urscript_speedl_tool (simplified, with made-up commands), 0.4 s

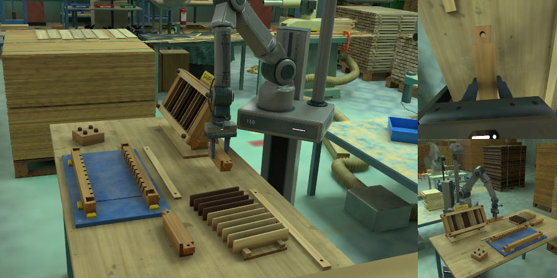R 67 674 1640, 0 100 1, -96 1 -28, 39. Base. Camera 754, 1 35 94, 100 -4 0

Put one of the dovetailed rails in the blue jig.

speedl(in_tool([-0.004, 0.168, -0.050, 0.00, 0.00, 0.71]), a=5)
rq_move(187)
set_base([0.000, 0.000, 0.000])
